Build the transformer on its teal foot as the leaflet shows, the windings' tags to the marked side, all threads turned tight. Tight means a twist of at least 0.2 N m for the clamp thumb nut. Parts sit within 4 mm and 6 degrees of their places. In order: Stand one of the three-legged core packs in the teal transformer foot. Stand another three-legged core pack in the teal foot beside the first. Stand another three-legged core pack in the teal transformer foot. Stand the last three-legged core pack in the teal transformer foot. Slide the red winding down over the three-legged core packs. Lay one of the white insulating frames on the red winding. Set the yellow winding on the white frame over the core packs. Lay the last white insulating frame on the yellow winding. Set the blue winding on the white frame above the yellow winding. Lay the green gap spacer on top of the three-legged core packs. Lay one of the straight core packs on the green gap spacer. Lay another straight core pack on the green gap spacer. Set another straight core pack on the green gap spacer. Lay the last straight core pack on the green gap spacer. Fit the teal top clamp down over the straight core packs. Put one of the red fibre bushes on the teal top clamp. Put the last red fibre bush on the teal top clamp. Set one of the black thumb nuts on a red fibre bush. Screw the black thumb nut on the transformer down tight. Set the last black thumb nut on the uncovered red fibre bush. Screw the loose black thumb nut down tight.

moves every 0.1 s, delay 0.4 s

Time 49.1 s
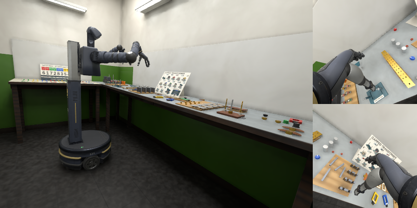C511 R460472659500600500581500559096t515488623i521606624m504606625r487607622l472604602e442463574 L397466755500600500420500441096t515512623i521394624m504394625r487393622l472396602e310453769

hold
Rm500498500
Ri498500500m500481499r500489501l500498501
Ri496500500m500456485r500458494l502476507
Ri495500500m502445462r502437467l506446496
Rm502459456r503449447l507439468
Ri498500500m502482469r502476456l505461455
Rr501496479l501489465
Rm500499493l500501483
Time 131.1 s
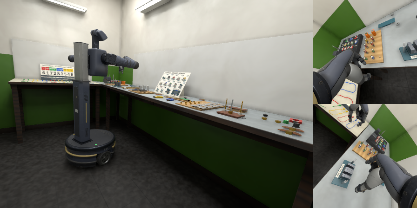C511 R380494766498600501445498584061t515494625i515596626m507544573r490541564l479538557e439470688 L305497793501600500458500409019t515477624i515429625m507456575r490460566l478461560e222465738

R551500455499521500500e528498445
R551501455499521500500m499500501e524499442
R552501456499521499500e519497441
R551501456499521499500
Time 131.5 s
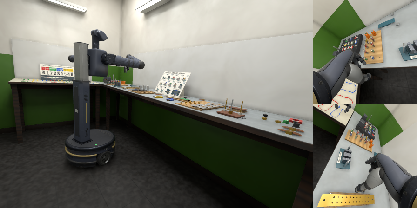C511 R399493749498600502470498595061t515494625i515596626m507543574r490541566l479539560e456470665 L305496793501600500458500409019t515477624i515429625m507456575r490460566l478461560e222465738

R551501456499521500500
R551501456499520500500
R551500456499520500500
R551500455499521500500
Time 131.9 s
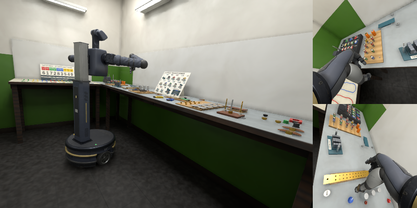C511 R421494730499600502501498600061t515494625i515596626m506543574r490541566l479539560e464469640 L305496793500600500458500409019t515477624i515429625m507456575r490460566l478461560e222464738

R551500456499521499500
R550500456499520499500
R549500458499520500500
R544500463499518500500
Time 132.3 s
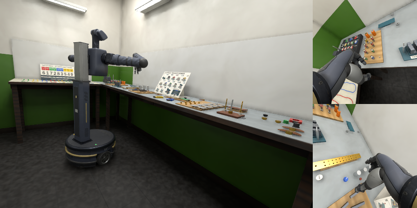C511 R445494708499600502535499594061t515494625i515596626m506543574r490541566l479539560e464468613 L305496793500600500458500409019t515477624i515429625m507456575r490460566l478461560e222464738

R536500469499515500500
R524500479499510500500
R514500488500506500500
R507500495
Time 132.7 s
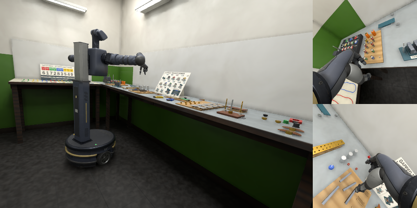C511 R463494692500600501557499582061t515494625i515597626m506543574r490541566l479539560e458465593 L305496793501600500458500409019t515477624i515429625m507456575r490460566l478461560e222464738

hold
R500500500499500499500
hold
R499499500500500500500
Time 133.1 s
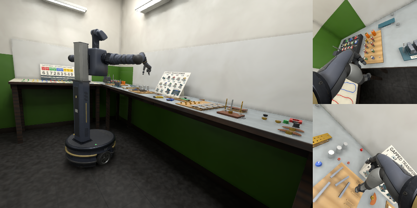C511 R471494685500600501565499576061t515494625i515597626m506543574r490541566l479539560e455464587 L305496793500600500458500409019t515477624i515429625m507456575r490460566l478461560e222464738

hold
hold
hold
B500500497
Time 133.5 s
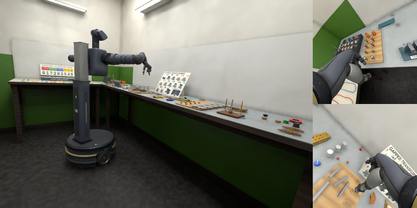C511 R470494685500600500566500575061t515494625i515597626m506543574r490541566l479539560e455464588 L305496793500600500458500409019t515477624i515429625m507456575r490460566l478461560e222464738

B500500491
B500500484
B500500478
L501500500 B500500472
R501500499 L501500500 B500500466
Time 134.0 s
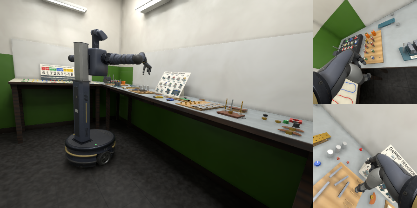C511 R471494685500600500566500575061t515494625i515597626m506543574r490541566l479539560e454464586 L305496793500600500458500409019t515477624i515429625m507456575r490460566l478461560e223464739

B500500460
B500500455
B500500450
B500500444
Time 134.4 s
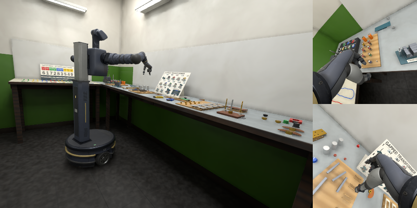C511 R474494672500600500572500569061t515494625i515597626m506543574r490541566l479539560e449464576 L318496794500600500450500413019t515477624i515429625m507456575r490460566l478461560e231464747

L501500500 B500500439
R500500499 B500500435
B500500432
L500499499 B500500428
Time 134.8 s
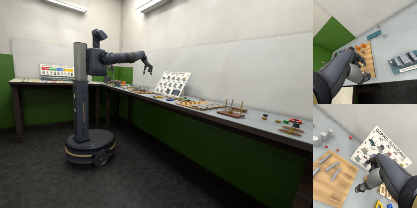C511 R476494650500600500581500558061t515494625i515597626m506543574r490541566l479539560e438464559 L341496794500600500438500422019t515477624i515429625m507456575r490460566l478461560e247464760

B500500424
B500500421
L500500500 B500500419
B500500417
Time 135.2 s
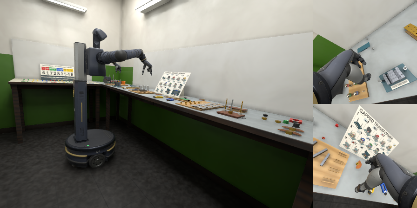C511 R475494619500600500592500540061t515494625i515597626m506543574r490541566l479539560e418464538 L371496788500600500423500436019t515477624i515429625m507456575r490460566l478461560e273464774

L500500500 B500500415
B500500414
R499500499 B500500413
B500500413
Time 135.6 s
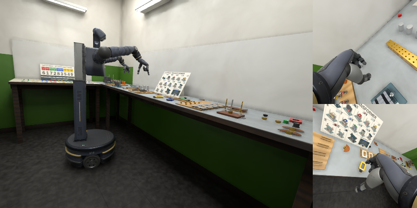C511 R464494584500600500599500517061t515494625i515597626m506543574r490541566l479539560e390464519 L404496773500600500410500456019t515477624i515429625m507456575r490460566l478461560e305464783

B499500413
B499500415
B500500416
B500500417
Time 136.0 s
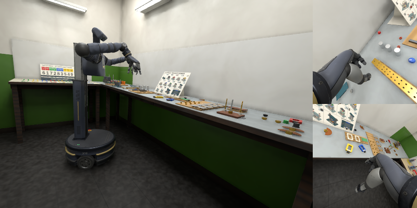C511 R447494555500600500600500495061t515494625i515597626m506543574r490541566l479539560e356464506 L432496752500600499403500477019t515477624i515429625m507456575r490460566l478461560e342464783

B500500419
B500500422
B500500425
B500500429
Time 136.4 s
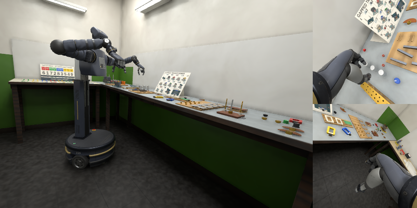C511 R417494524500600500594500467061t515494625i515597626m506543574r490541566l479539560e320464503 L457496718500600500400500506019t515477624i515429625m507456575r490460566l478461560e376464775

R501500501 B500500433
B500500437
L500500501 B500500441
B500500446
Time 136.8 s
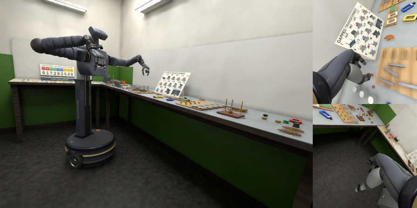C511 R388494506500600500584500446061t515494625i515597626m506543574r490541566l479539560e289464508 L471496686500600500404500528019t515477624i515429625m507456575r490460566l478461560e405464760

B500500452
B500500458
L500500501 B500500463
R501499500 B500500468
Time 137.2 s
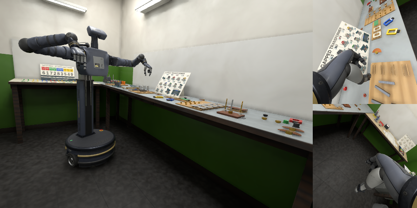C511 R366494498500600500575500434061t515494625i515597626m506543574r490541566l479539560e265464517 L476496663500600500410500543019t515477624i515429625m507456575r490460566l478461560e424464745

B500500474
B500500481
R501500501 L500500501 B500500488
L500500502 B500500494
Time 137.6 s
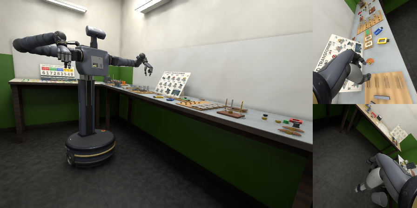C511 R347494495500600500566500425061t515494625i515597626m506543574r490541566l479539560e251464524 L477496644500600500416500554019t515477624i515429625m507456575r490460566l478461560e435464733

B501500498
B505500499
B509500499
B514500499
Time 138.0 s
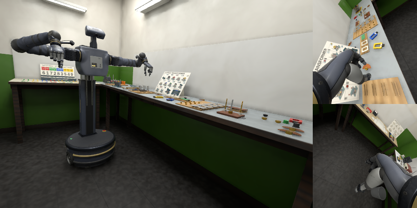C511 R340494494500600500562500422061t515494625i515597626m506543574r490541566l479539560e247464527 L477496637500600500419500558019t515477624i515429625m507456575r490460566l478461560e438464728

B519500498
B524500497
B528500496
B533500495
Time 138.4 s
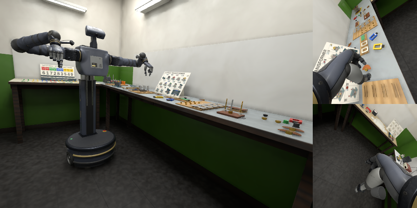C511 R341494492500600500562499421061t515494625i515597626m506543574r490541566l479539560e249464525 L478496635500600500419500558019t515477624i515429625m507456575r490460566l478461560e441464726

B537500495
B541500494
B545500493
B549499493
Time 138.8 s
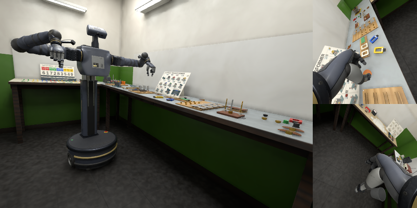C511 R348494485500600500561499421061t515494625i515597626m506543574r490541566l479539560e256464518 L486496626500600500419500559019t515477624i515429625m507456575r490460566l478461560e450464716

B552499493
B555499493
B559500493
B562499492
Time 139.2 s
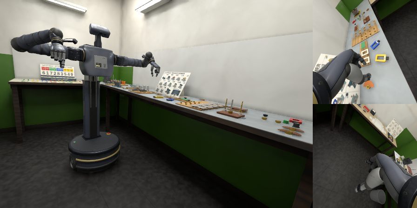C511 R359494470500600500559499419061t515494625i515597626m506543574r490541566l479539560e267464506 L501496608500600499421500561019t515477624i515429625m507456575r490460566l478461560e465464700

B565499491
B567499491
B569500492
B571499491
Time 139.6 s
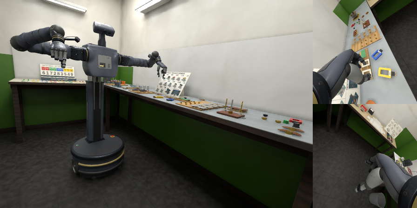C511 R371494454500600500558499418061t515494625i515597626m506543574r490541566l479539560e282464490 L515496589500600500422500562019t515477624i515429625m507456575r490460566l478461560e484464680

B573499489
B574499490
B575499491
B576499490
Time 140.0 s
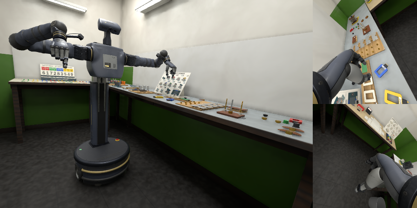C511 R387494432500600500555500417061t515494625i515597626m506543574r490541566l479539560e299464471 L534496563500600500424500565019t515477624i515429625m507456575r490460566l478461560e507464654

R500500500 L500500500 B576499490
B576499490
B576499490
B576499490
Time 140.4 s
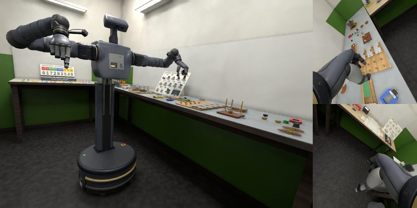C511 R403494408500600500553500415061t515494625i515597626m506543574r490541566l479539560e316464449 L555496534500600500426500567019t515477624i515429625m507456575r490460566l478461560e530464626

B575499490
B574499490
B572499491
B571500491
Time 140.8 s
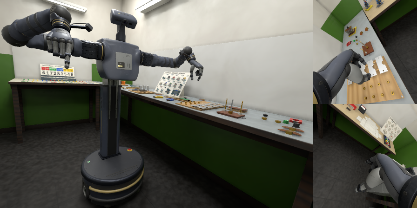C511 R420494379500600500550500413061t515494625i515597626m506543574r490541566l479539560e333464426 L577496500500600500428500570019t515477624i515429625m507456575r490460566l478461560e553464596

B569499491
B567499490
B564499491
B561500493
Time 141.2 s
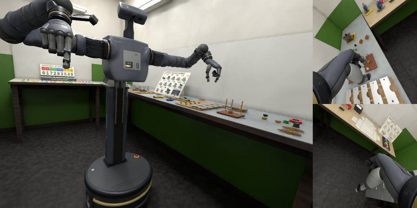C511 R433494357500600500547500412061t515494625i515597626m506543574r490541566l479539560e349464404 L593496474500600500430500572019t515477624i515429625m507456575r490460566l478461560e573464568

B558500492
B555500492
B552499492
B549500492
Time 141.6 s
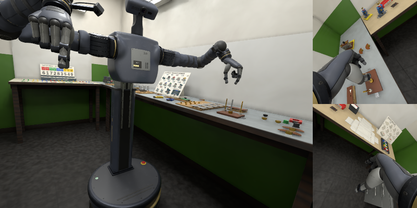C511 R447494332500600500545500410061t515494625i515597626m506543574r490541566l479539560e362464384 L610496443500600500432500574019t515477624i515429625m507456575r490460566l478461560e591464541

B545500494
B541500495
B536500494
B532500495
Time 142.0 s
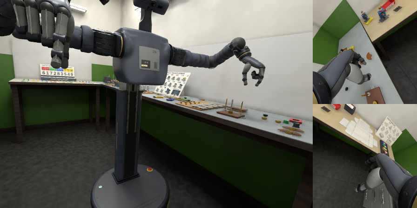C511 R455494316500600500542500409061t515494625i515597626m506543574r490541566l479539560e373464368 L620496423500600500434500575019t515477624i515429625m507456575r490460566l478461560e605464519

B528500496
B523500496
B518500497
B514500497
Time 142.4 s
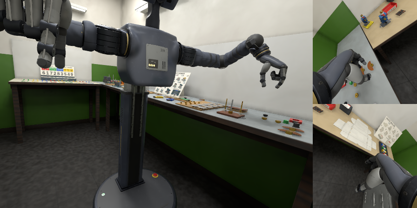C511 R462494301500600500541500409061t515494625i515597626m506543574r490541566l479539560e380464356 L629496407499600500435500576019t515477624i515429625m507456575r490460566l478461560e614464504

B509500498
B504500499
hold
hold
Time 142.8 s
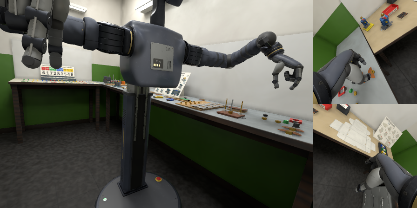C511 R466494294500600500540500409061t515494625i515597626m506543574r490541566l479539560e384464349 L633496398500600500436500577019t515477624i515429625m507456575r490460566l478461560e619464496

hold
hold
hold
B506500500
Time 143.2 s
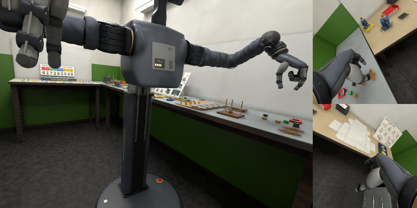C511 R466494293500600500540500408061t515494625i515597626m506543574r490541566l479539560e384464348 L634496396500600500436500577019t515477624i515429625m507456575r490460566l478461560e620464495

B519500500
B532500501
B537500501
B530500502
